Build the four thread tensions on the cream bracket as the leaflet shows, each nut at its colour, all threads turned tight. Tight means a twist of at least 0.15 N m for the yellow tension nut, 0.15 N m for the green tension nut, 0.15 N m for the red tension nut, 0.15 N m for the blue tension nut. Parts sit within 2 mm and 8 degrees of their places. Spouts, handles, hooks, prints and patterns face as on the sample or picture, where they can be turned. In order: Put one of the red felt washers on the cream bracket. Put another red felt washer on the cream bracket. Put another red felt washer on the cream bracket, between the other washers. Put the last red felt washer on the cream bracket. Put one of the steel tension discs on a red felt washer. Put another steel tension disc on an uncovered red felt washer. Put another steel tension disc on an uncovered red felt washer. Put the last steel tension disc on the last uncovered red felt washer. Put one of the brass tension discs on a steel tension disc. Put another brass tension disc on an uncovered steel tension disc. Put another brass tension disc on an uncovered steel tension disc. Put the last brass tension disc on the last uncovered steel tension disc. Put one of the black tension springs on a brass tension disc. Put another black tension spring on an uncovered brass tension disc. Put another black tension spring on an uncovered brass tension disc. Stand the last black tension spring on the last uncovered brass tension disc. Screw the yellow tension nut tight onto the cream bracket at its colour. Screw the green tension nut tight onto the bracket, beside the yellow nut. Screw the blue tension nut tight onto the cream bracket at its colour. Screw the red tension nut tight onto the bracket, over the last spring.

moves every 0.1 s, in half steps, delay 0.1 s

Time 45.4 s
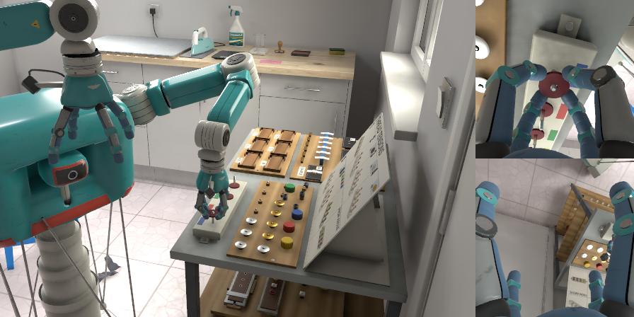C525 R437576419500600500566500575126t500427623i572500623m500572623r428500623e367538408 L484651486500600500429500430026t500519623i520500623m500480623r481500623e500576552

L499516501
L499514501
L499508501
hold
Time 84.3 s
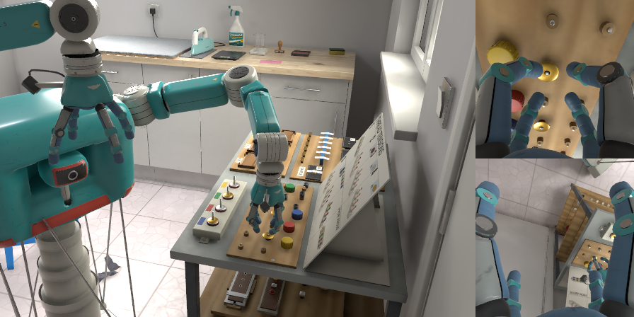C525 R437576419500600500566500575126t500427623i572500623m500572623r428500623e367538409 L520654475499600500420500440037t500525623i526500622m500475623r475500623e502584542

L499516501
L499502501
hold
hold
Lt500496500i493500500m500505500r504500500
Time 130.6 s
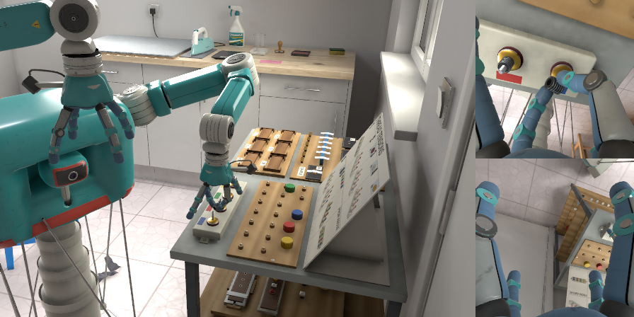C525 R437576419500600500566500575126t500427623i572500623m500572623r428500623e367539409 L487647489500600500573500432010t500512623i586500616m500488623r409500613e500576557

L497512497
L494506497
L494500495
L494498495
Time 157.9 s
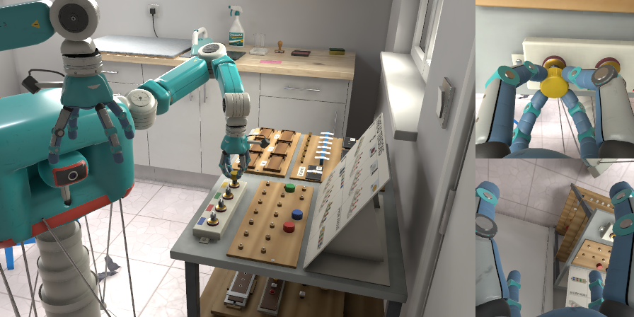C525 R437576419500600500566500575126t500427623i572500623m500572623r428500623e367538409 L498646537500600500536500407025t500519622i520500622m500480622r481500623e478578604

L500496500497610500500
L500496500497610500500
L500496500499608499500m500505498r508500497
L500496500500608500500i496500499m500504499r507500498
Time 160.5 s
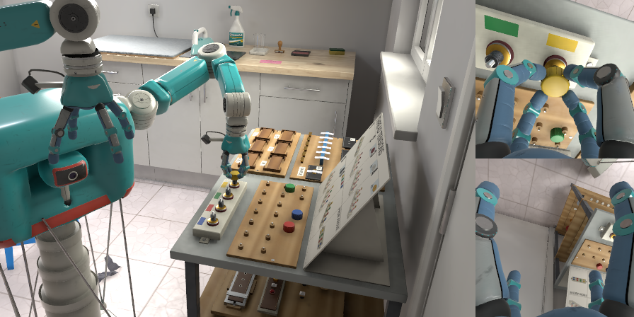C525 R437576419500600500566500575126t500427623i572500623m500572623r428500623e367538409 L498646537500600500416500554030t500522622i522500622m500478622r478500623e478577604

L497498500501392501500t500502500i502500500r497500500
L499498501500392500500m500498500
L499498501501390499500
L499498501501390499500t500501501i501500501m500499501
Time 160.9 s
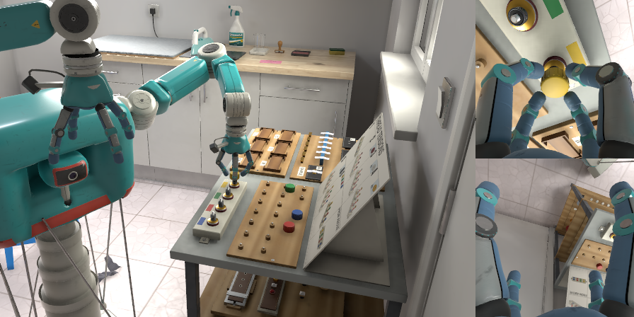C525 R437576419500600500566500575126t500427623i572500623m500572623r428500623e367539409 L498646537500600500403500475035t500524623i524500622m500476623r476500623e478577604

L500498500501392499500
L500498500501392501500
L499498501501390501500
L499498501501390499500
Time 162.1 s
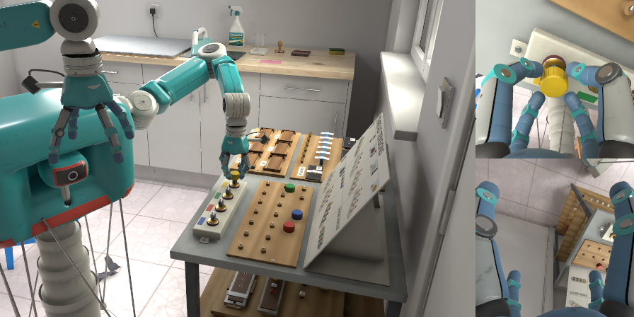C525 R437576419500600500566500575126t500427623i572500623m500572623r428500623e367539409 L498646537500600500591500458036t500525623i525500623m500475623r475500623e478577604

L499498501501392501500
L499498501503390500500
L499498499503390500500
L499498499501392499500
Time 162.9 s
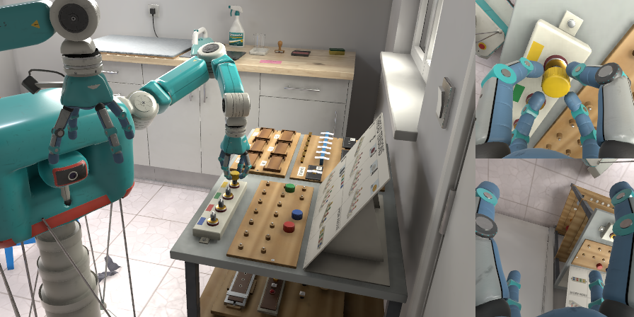C525 R437576419500600500566500575126t500427623i572500623m500572623r428500623e367538409 L498646537500600500535500594036t500525623i525500623m500475623r475500623e477577604

L500498500501436501500
L500498500
hold
hold
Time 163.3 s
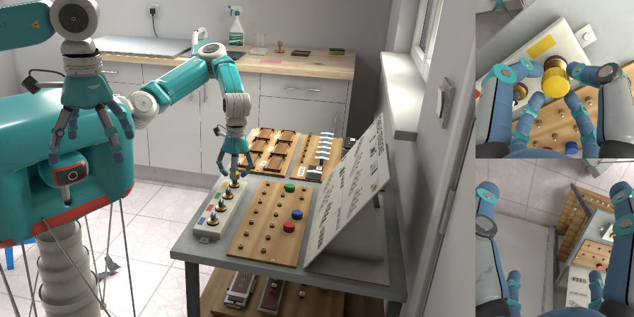C525 R437576419500600500566500575126t500427623i572500623m500572623r428500623e367539409 L498647537500600500508500600036t500525623i525500623m500475623r475500623e478577604

Lt500494500i494500500m500506500r504500501
hold
Lt500494500i494500500m500506500r505500501
L499498501500508500500t500498499i498500499m500502499r502500499
L499498501499546499500t500495497i494500497m500506497r506500497
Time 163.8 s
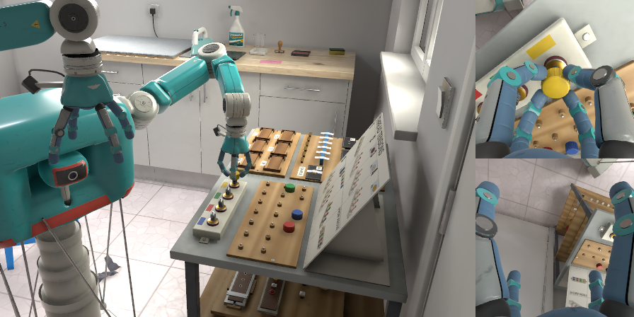C525 R437576419500600500566500575126t500427623i572500623m500572623r428500623e367538409 L498647537500600500510500599026t500520624i520500624m500480624r479500624e478577604

L500498500499586499500t500493496i491500495m500510495r509500495
L500496500499604499500r509500496
L499496499499608501500
L499496499499608501500i492500497
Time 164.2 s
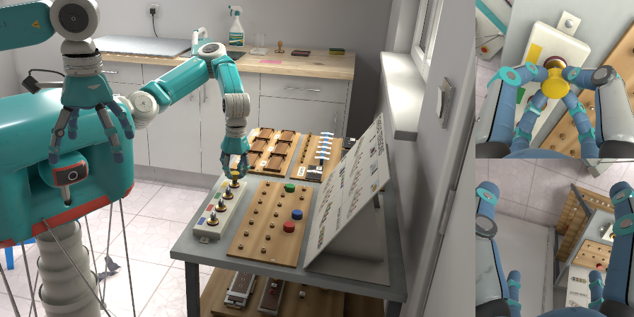C525 R437576419500600500566500575126t500427623i572500623m500572623r428500623e367539409 L498647537500600501573500568024t500519623i518500622m500481623r480500622e478577604

L499496499497608500500
L499494499497610500500r507500497
L499496499499610499500
L499496499497608500500
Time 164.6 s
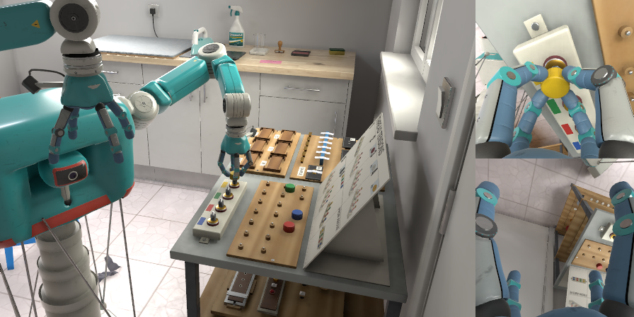C525 R437576419500600500566500575126t500427623i572500623m500572623r428500623e367538409 L498647537500600501600500493024t500519623i519500623m500481623r481500622e478577604

L499494499497610500500
L499496499497610500500
L499496499497608500500
L499494499497608500500
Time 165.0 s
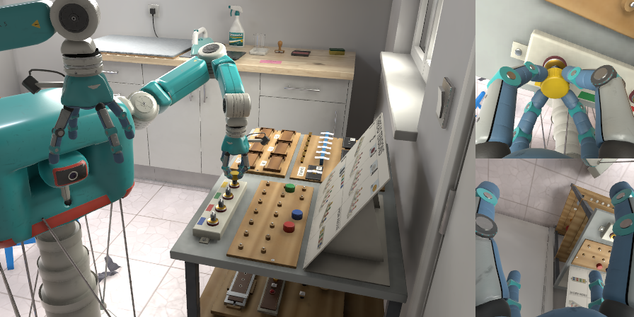C525 R437576419500600500566500575126t500427623i572500623m500572623r428500623e367538409 L498647537500600501563501422024t500519623i519500623m500481623r481500622e478577604

L497494500497610500500
L497496500497610500500
L497496500499608499500
L497494500499608499500
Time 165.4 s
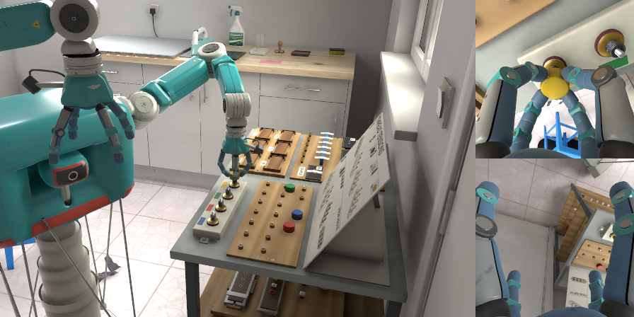C525 R437576419500600500566500575126t500427623i572500623m500572623r428500623e367538409 L498647537500600500486500401024t500519623i519500623m500481623r481500622e477577604

L497494500499610501500
L497496500499610501500
L497496500499610501500
L497494500499608499500
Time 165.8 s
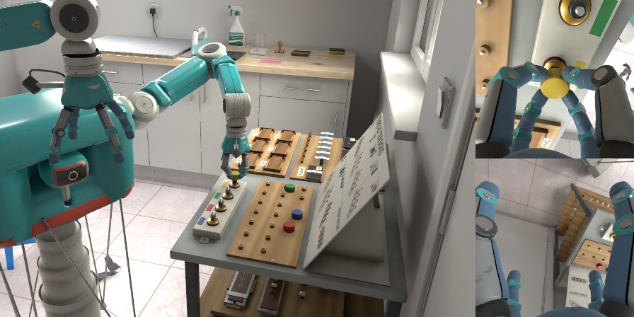C525 R437576419500600500566500575126t500427623i572500623m500572623r428500623e367538409 L498647537500600500418500443024t500519623i519500623m500481623r480500622e478577604

L497494500497608500500
L497494500499610501500
L497496500500610500500
L497496500499608499500
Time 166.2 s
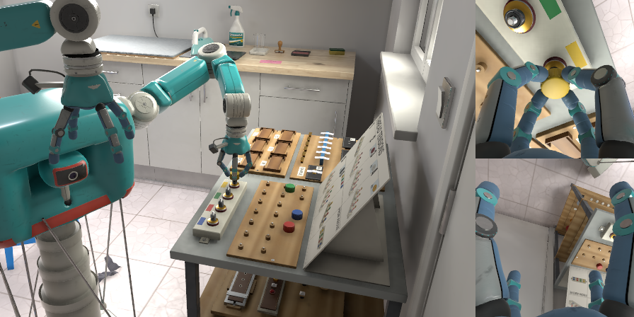C525 R437576419500600500566500575126t500427623i572500623m500572623r428500623e367538409 L498647537500600501402500521024t500519623i518500622m500481623r480500622e478577604

L499494501497608500500
L499494501499610501500
L499494501500602500500
L499494501499564499500
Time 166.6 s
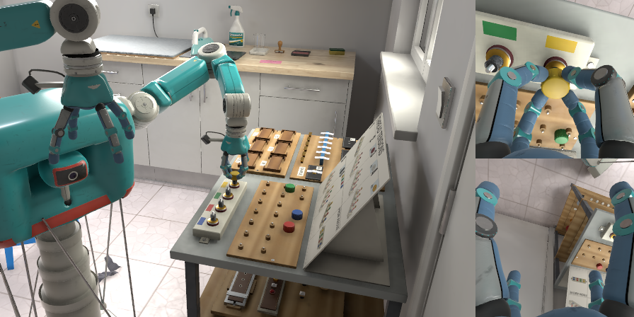C525 R437576419500600500566500575126t500427623i572500623m500572623r428500623e367539409 L498647537500600501447499585024t500519623i518500623m500481623r480500622e478577604

hold
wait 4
L499492501
hold
hold
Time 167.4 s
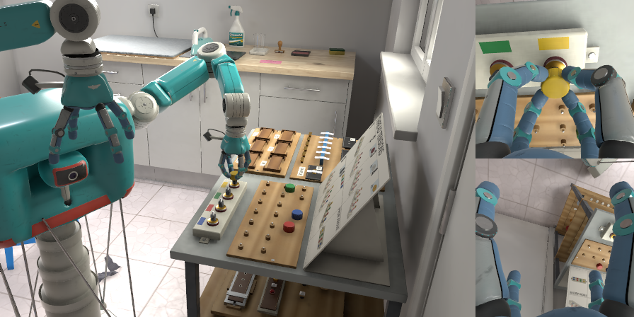C525 R437576419500600500566500575126t500427623i572500623m500572623r428500623e367539409 L498647537500600500455500589024t500519623i518500623m500481623r480500622e477577604

Lt500496498i494500497m500507497r505500498
L499492501500494500500t500499499i498500499m500502499r502500499
L499492501501456501500t500501500i501500500m500499500r499500500
L499494501503414500500t500502500i502500500m500498500r498500500
L497496500503396500500t500503500i503500500m500497500r496500500
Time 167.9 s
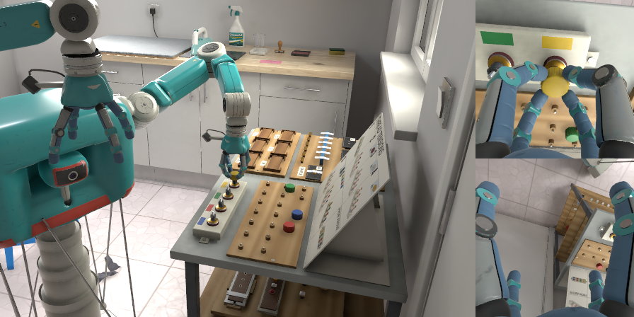C525 R437576419500600500566500575126t500427623i572500623m500572623r428500623e367538409 L498646537500600501429500570028t500521623i520500623m500479623r479500623e477577604

L497498500501392499500t500503500i503500500m500497500
L499498501500392500500r498500500
L499498501500392500500i503500500m500498500
L499498501503390500500t500501500m500498500r499500500
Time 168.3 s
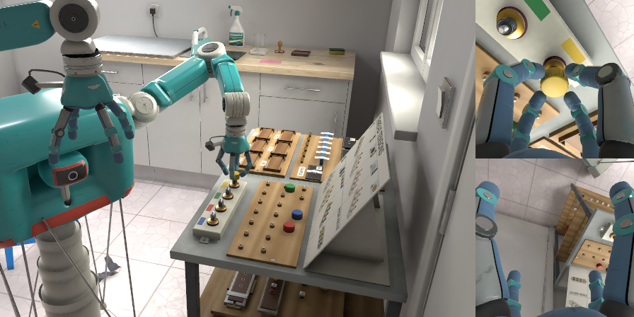C525 R437576419500600500566500575126t500427623i572500623m500572623r428500623e367538409 L498646537500600500400500496033t500523623i523500623m500477623r476500623e477577604

L500498500503390500500t500501500
L500498500500392500500
L499498501500392500500
L499498501501390499500
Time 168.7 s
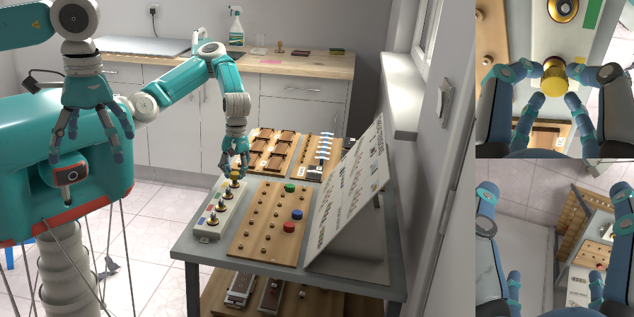C525 R437576419500600500566500575126t500427623i572500623m500572623r428500623e367539409 L498646537500600500435500424035t500524623i524500623m500475623r475500623e477577604

L500498500503390500500
L497498500501392501500
L497498500501392499500
L499496501501392499500
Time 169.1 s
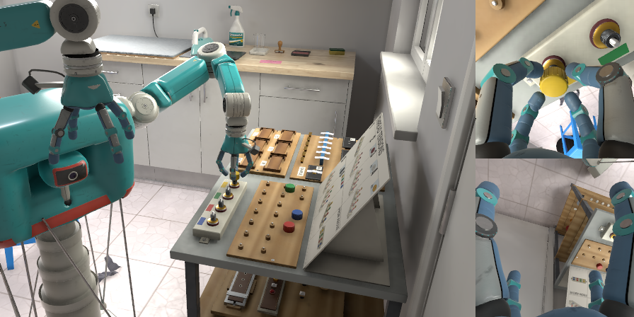C525 R437576419500600500566500575126t500427623i572500623m500572623r428500623e367539409 L498646537500600501511501401035t500524623i524500623m500475623r475500623e477577604

L499498501500390500500
L500498500501390501500
L500498500503392500500
L499498501503392500500
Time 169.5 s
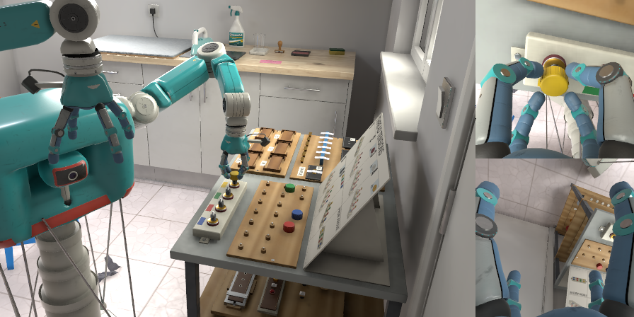C525 R437576419500600500566500575126t500427623i572500623m500572623r428500623e367539409 L498646537500600501580500440035t500524623i524500623m500475623r475500623e478577604

L499498501501392499500
L499496501501392499500
L499496501501390501500
L499498501501390501500
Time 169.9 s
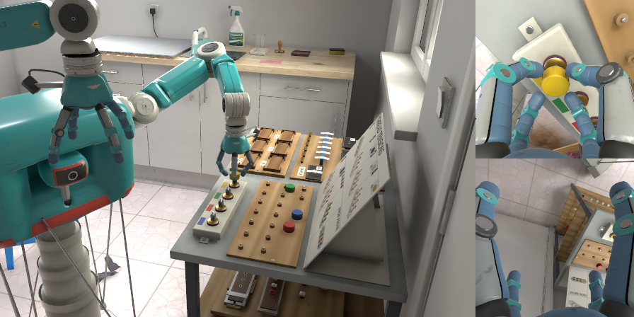C525 R437576419500600500566500575126t500427623i572500623m500572623r428500623e367538409 L498646537500600500598500518035t500524623i524500623m500475623r475500623e477577604

L500498500501392499500
L499498499501392499500
L497498500503392500500
L499498501501392501500
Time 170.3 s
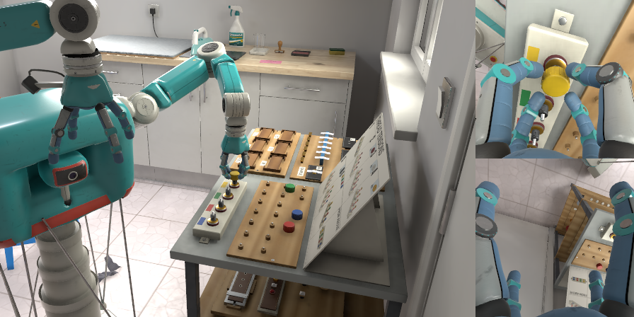C525 R437576419500600500566500575126t500427623i572500623m500572623r428500623e367538409 L497646537500600501554499584035t500524623i524500623m500475623r475500623e477577604

L501498501500398500500
L499496501500436500500
L499496501500476500500
L500498500
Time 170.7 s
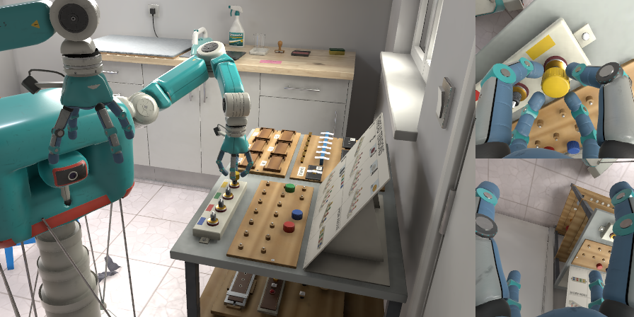C525 R437576419500600500566500575126t500427623i572500623m500572623r428500623e367538409 L498646537500600500508500600035t500524623i524500623m500475623r475500623e477576604

hold
Lt500497500i496500500m500504500r503500500
Lt500496500m500505500r504500500
L497498500500502500500i496500500
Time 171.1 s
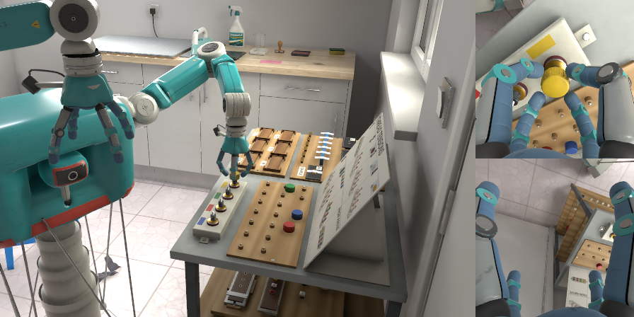C525 R437576419500600500566500575126t500427623i572500623m500572623r428500623e367539409 L498646537500600500508500600031t500522623i522500623m500477623r477500623e477577604

Lt500496500i495500500m500505500r504500500
L499496501500508500500t500496500r504500500
L499496501500544500500t500498500i497500499m500503499r503500499
L500498500499586499500t500497498i495500497m500507497r506500497
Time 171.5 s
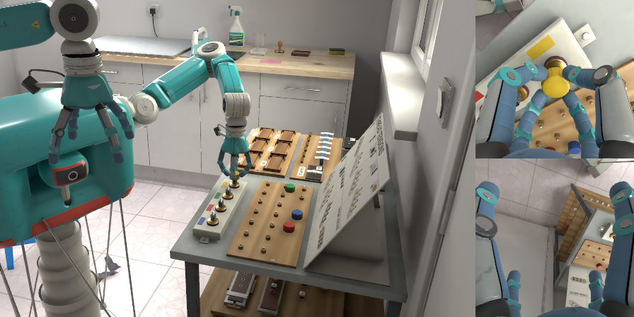C525 R437576419500600500566500575126t500427623i572500623m500572623r428500623e367538409 L498646537500600501522499597026t500520623i519500623m500480624r479500623e477577604

L500498500499604499500t500497498
L499498501499608499500m500506497
L499496501499610501500
L500496500499610501500
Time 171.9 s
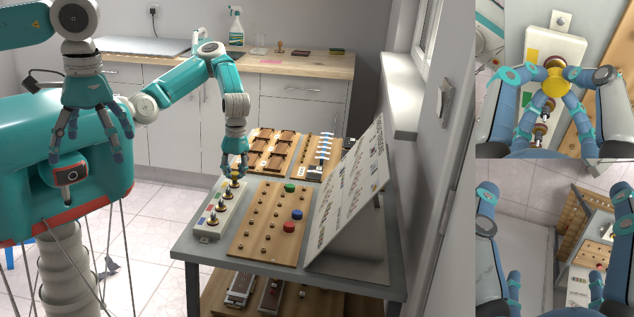C525 R437576419500600500566500575126t500427623i572500623m500572623r428500623e367539409 L498647537500600501586500552025t500520623i519500622m500481623r480500622e477577604

L499496499497608500500
L499496499499608499500
L499496499499610499500
L499496499497610500500t500495498i494500498m500506497r506500498
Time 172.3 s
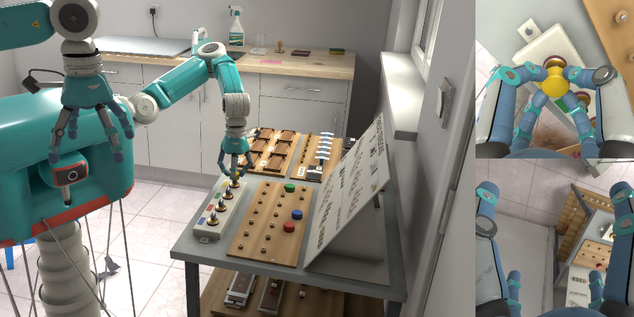C525 R437576419500600500566500575126t500427623i572500623m500572623r428500623e367538409 L498647537500600501596500473025t500520623i519500622m500481623r480500622e477577604

L497496500497608500500i492500497m500508497r506500498
L497496500499608501500r507500498
L499496499499608501500t500495498
L499496499497610500500r507500497
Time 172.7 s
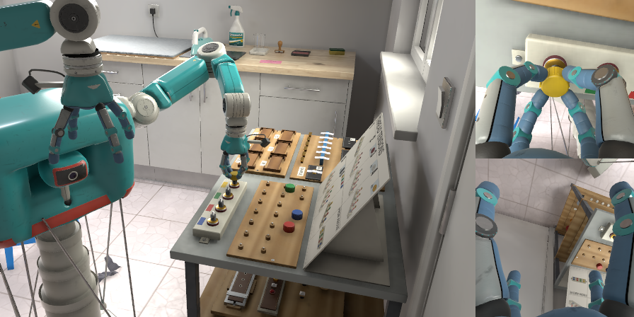C525 R437576419500600500566500575126t500427623i572500623m500572623r428500623e367538409 L498647537500600501546501411025t500519622i519500622m500481623r481500623e477577604

L497496500497610500500m500508496
L497496500499608499500
L497496500499608499500
L497496500499610501500
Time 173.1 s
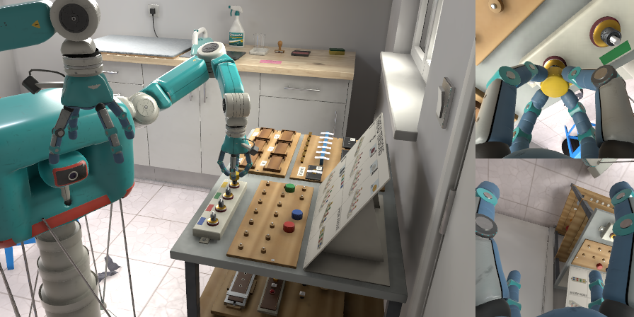C525 R437576419500600500566500575126t500427623i572500623m500572623r428500623e367539409 L498647537501600500466501406025t500519622i519500622m500481623r481500622e477576604

L497496500499610501500
L497496500499608501500
L497496500497608500500
L497496500497608500500
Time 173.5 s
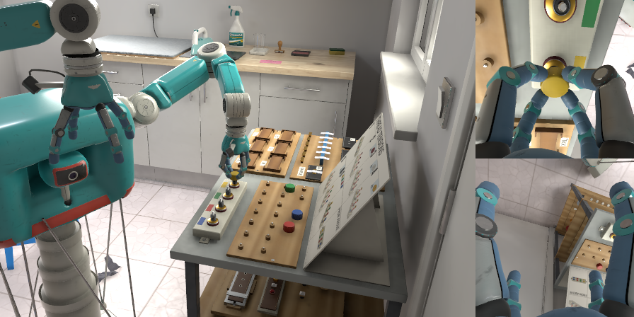C525 R437576419500600500566500575126t500427623i572500623m500572623r428500623e367539409 L498647537500600500408500460025t500519622i519500622m500481622r481500622e477577604

L497496500500608500500
L497496500500610500500i494500498m501508497r506500497
L497496500497610500500i493500498m501509497r507500497
L497496500497608500500m501509497
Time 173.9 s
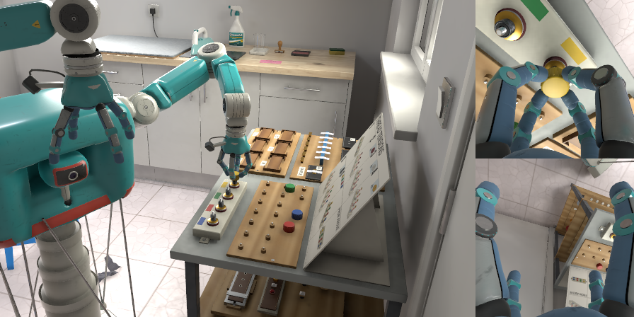C525 R437576419500600500566500575126t500427623i572500623m500572623r428500623e367539409 L498647537500600500408500540025t500519622i519500622m500481623r480500622e477577604

L499496501500608500500i493500497m501509496
L499496501500602500500m501509496r508500497
L499496501500564500500t500496498i495500498m501507497r506500498
L499496501500522500500t500497498i497500498m501505498r505500498
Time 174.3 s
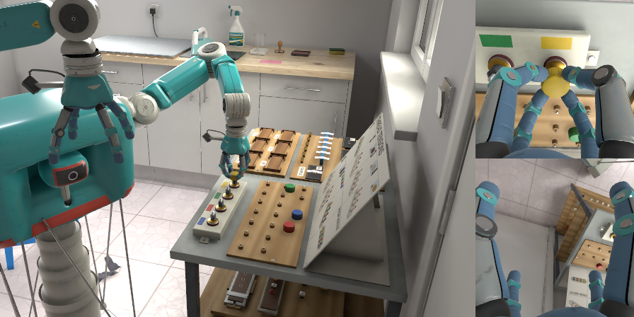C525 R437576419500600500566500575126t500427623i572500623m500572623r428500623e367539409 L498647537500600501454499589024t500519623i518500623m500481623r480500622e477577604

Lm501505498
Li496500498m501505497
Lm501505498
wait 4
Lt500498499i498500499m501503499r502500499
L497498500500494500500t500499500i499500500m500501500r501500500
L497498500500456500500t500502500i502500500m500498500r498500500
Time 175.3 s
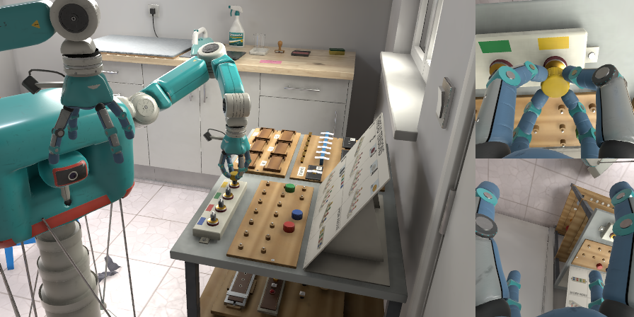C525 R437576419500600500566500575126t500427623i572500623m500572623r428500623e367538409 L498647537500600501454499589026t500520622i519500622m500481623r480500622e478577604

L499498501500416500500t500503500i503500500m500497500r497500500
L499498501500398500500
L499498501503394500500t500501500
L499498501503392500500t500501500i502500500m500497500r499500500
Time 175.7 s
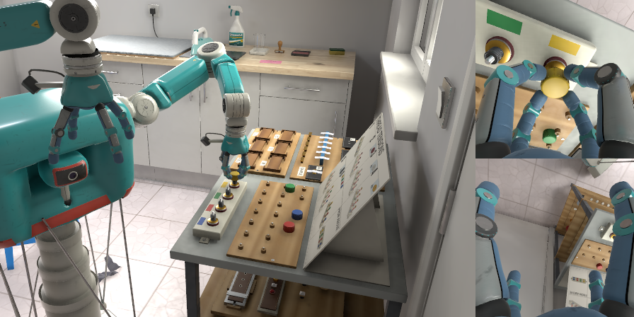C525 R437576419500600500566500575126t500427623i572500623m500572623r428500623e367538409 L498647537500600500411500546031t500523622i522500622m500478623r477500623e477577604

L499498501500392500500i502500500r499500500
L499496501500394500500t500502500i502500500r498500500
L499498499501394499500t500502501i502500501
L500498500503394500500
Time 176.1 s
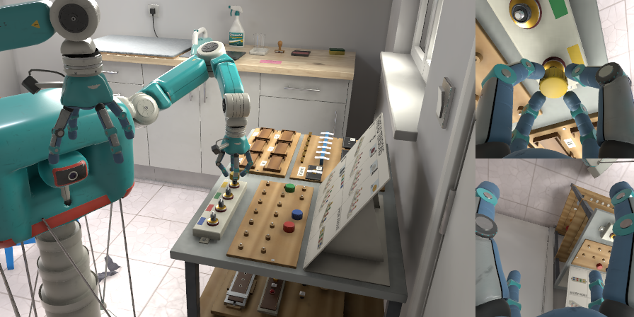C525 R437576419500600500566500575126t500427623i572500623m500572623r428500623e367538409 L497647537500600500405500468034t500524622i524500622m500476623r476500623e477577604

L499498501501392501500
L499498501500392500500
L499498501501394499500
L499498501503394500500r500500501
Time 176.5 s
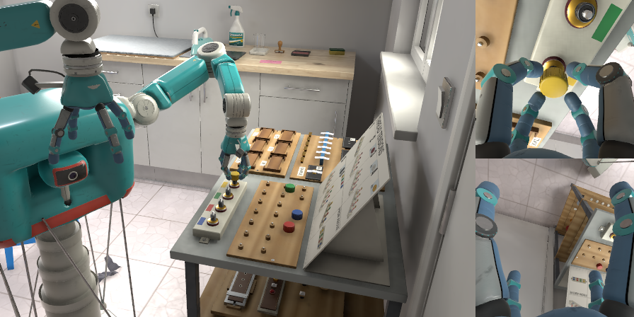C525 R437576419500600500566500575126t500427623i572500623m500572623r428500623e367538409 L498647537500600500458500409036t500525623i525500623m500476623r475500623e477576604

L500498500503392500500
L500498500501392499500
L499498501501394499500
L497498500500394500500
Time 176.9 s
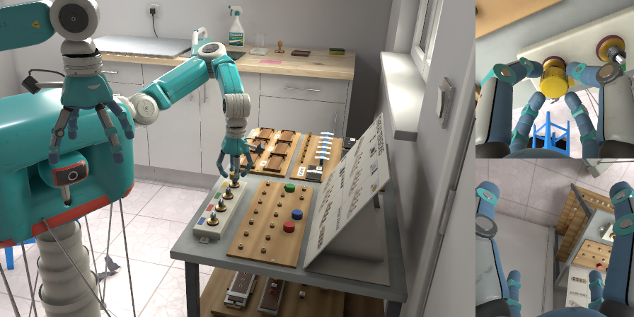C525 R437576419500600500566500575126t500427623i572500623m500572623r428500623e367538409 L498647537500600501536501407036t500525623i525500623m500476623r475500624e477577604

L499498499500392500500
L499498501503392500500
L499498501503394500500
L500498500501394499500
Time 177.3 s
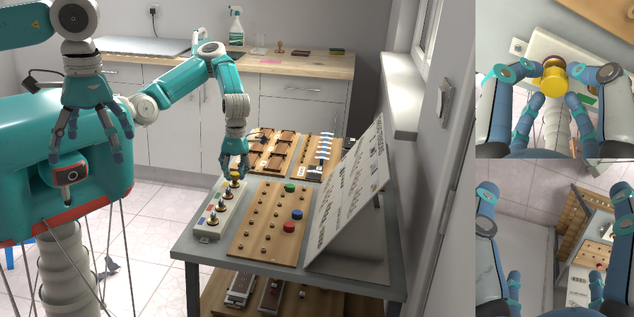C525 R437576419500600500566500575126t500427623i572500623m500572623r428500623e367539409 L497647537500600501592500461036t500525623i525500623m500476623r475500624e477577604

L500498500500394500500
L499498501500392500500
L499496501503392500500
L499498501503394500500
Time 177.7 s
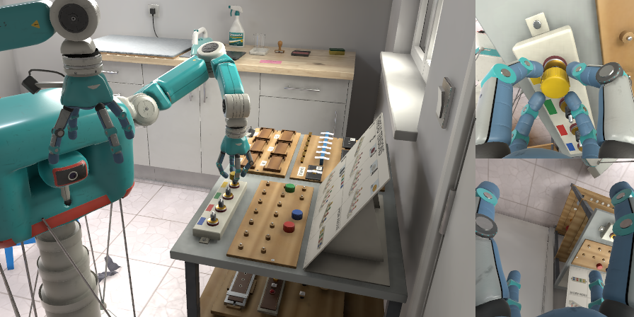C525 R437576419500600500566500575126t500427623i572500623m500572623r428500623e367538409 L498647537500600500592500540036t500525623i525500623m500476623r475500624e477577604

L500498500500394500500
L499498501500392500500
L499498501503400500500
L499498501501438501500
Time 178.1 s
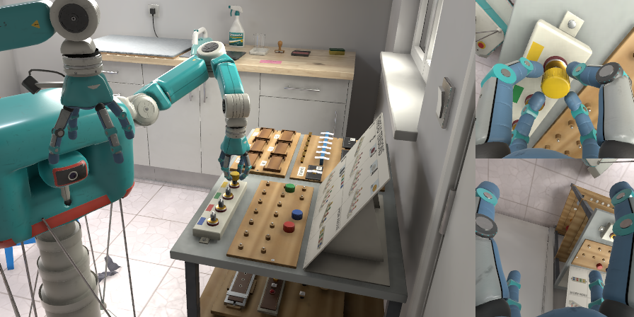C525 R437576419500600500566500575126t500427623i572500623m500572623r428500623e367538409 L497647537500600500535500594036t500525623i525500623m500476623r475500624e477577604

L500498500500478500500
hold
hold
hold
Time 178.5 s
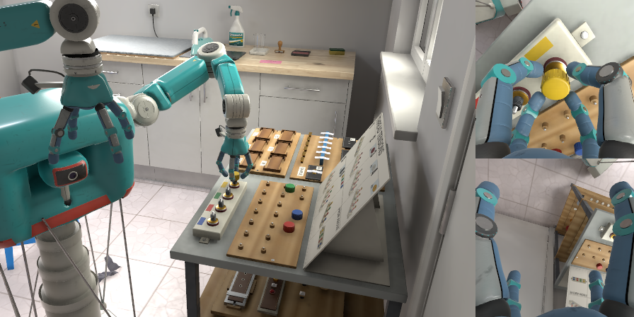C525 R437576419500600500566500575126t500427623i572500623m500572623r428500623e367538409 L498647537500600501518499598036t500525623i525500623m500476623r475500624e477577604

hold
hold
L500498500
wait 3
Lt500491500i495500500m500508500r506500500
Lt500490500m500510500
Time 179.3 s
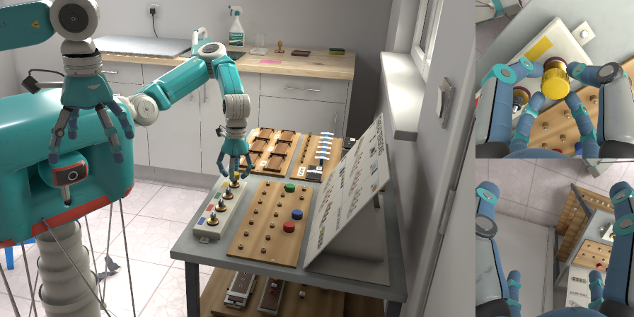C525 R437576419500600500566500575126t500427623i572500623m500572623r428500623e367538409 L498647537500600501518499598036t500525623i525500623m500476623r475500624e478577604

Lt500495500i494500500m500504500r506500500
L497498500500506500500t500500499i494500500m500502500r506500500
L497498500500544500500i494500500m500500499r502500499
L500498500497584500500t500493498i495500498m500507498r507500497
